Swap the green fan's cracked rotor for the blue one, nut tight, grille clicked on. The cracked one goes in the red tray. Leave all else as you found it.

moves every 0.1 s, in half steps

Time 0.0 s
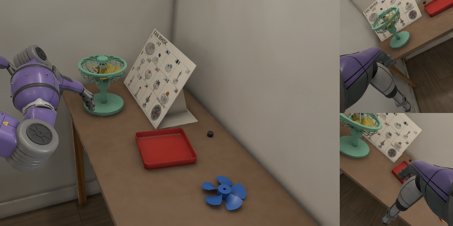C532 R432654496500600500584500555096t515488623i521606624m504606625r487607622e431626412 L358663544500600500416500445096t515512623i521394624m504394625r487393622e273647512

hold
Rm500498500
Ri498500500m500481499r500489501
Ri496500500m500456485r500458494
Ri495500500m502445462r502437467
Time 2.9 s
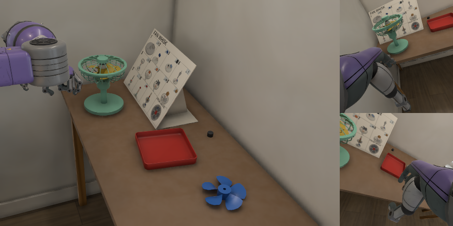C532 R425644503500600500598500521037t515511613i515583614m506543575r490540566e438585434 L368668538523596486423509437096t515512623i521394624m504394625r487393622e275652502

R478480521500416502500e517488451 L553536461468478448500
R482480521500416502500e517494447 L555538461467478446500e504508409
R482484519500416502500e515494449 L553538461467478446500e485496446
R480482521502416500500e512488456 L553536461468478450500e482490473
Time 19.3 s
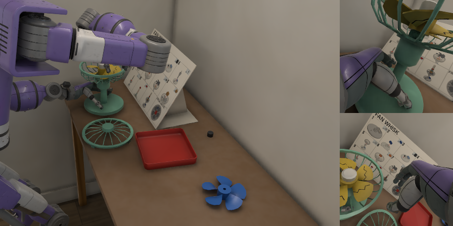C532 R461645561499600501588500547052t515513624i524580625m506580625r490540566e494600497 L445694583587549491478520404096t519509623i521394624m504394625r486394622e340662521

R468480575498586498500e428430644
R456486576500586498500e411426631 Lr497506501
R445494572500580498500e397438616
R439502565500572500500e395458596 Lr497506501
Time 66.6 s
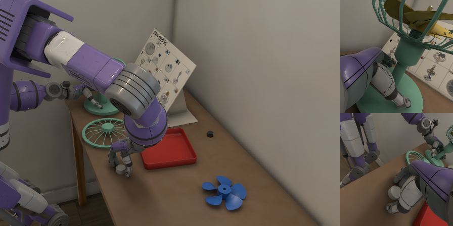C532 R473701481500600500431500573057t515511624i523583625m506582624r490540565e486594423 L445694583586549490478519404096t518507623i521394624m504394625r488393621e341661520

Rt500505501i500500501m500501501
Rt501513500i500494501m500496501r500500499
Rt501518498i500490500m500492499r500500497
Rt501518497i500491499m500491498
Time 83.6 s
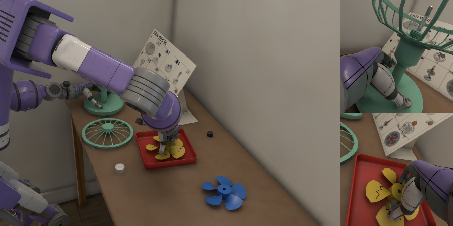C532 R510699512500600500529500596032t516514608i516579609m506544573r490540566e493601435 L445694583586549490478519404096t518507623i521394624m504394625r487393621e341662520

R503458497500502500500m500500501
R513452487500506500500
R529456467500514500500
R554462440500526500500
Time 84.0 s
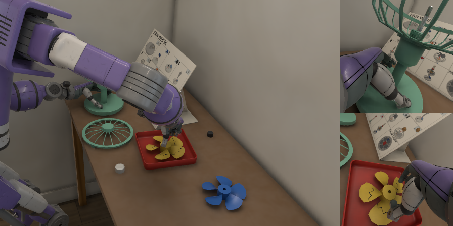C532 R514690508501600500534500594032t516514608i516579609m506544574r490540566e491595429 L445694583586549490478519404096t518507623i521394624m504394625r488393621e341662520

R570474420500536502500
R581482407500544502500
R583490407498546500500
R585496407498548500500
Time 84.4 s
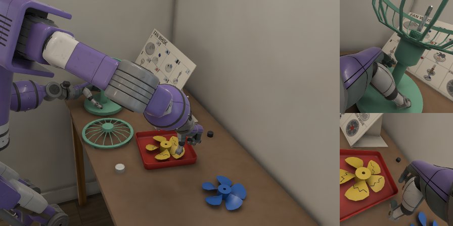C532 R530685490500600500561500580032t516514608i516579609m506544574r490540566e486590421 L445694583586549490478519404096t518507623i521394624m504394625r488393621e341662520

R585498407500550500500
R583502407500548498500
R581506407500544498500
R577510415500536500500
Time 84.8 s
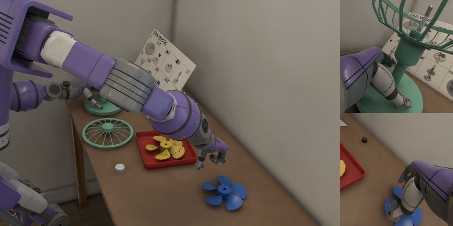C532 R547686470500600500584500554032t516514608i516579609m506544574r490540566e484590419 L445694583586549490478519404096t518507623i521394624m504394625r488393621e341662520

R567516425498530500500 Lr497502501
R545520455498518498500
R525518476500510498500
R510510491
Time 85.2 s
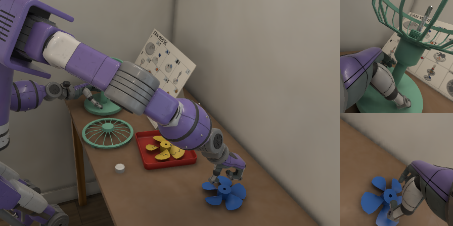C532 R557689459500600500592500540032t516514608i516579609m506544574r490540566e486592422 L445694583586549490478519404096t518507623i521394624m504394625r488393622e341662520

R503504497
hold
hold
hold
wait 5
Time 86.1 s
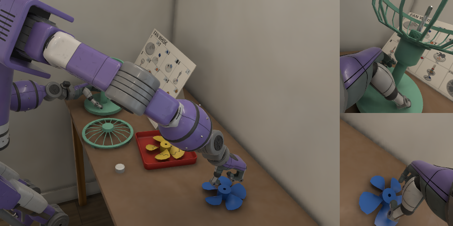C532 R558690458500600500592500539032t516514608i516579609m506544574r490540566e486592422 L445694583586549490478519404096t518507623i521394624m504394625r487393622e341662520

R500502500500502500500t500501499i500500499
R500510498498514502500t500502500i500499500
R499520496498528502500t500506499i501495499m500500498r500500499
R502524498500534500500t500502500i500498500m499500500r500501500
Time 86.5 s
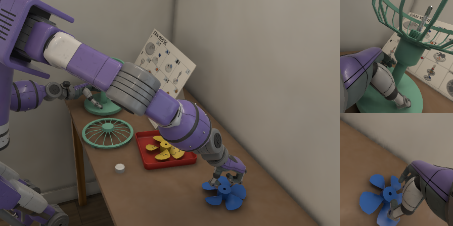C532 R557692457499600500595501530029t516516608i516577608m506544574r490540566e487593423 L445694583586549490478519404096t518507623i521394624m504394625r487393622e341662520

R503530497502532498500t500505499i501495498m500500498r500501498
R503536495500530498500t500498499i500502499m500500501r500500501
R502538498500520500500i500502500
R502530500
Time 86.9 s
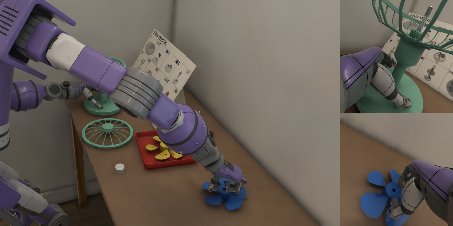C532 R558699456500600500599500510028t516517607i516576607m506544574r490540566e488598427 L445694583586549490478519404096t518507623i521394624m504394625r487393622e341662520

R500518502t500499500
hold
Lr498502500
hold
